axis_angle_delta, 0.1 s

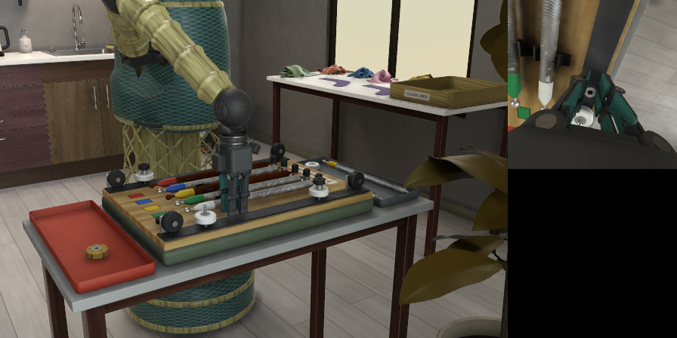R 902 -419 98, 0 0 -100, 99 -11 0, 19. Base. Camera 1875 -1136 556, -75 60 -29, 62 78 -1

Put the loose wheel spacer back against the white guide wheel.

position: -0.1 -0.4 2.9; gripper: 0.0
base: 0.0 0.0 0.0
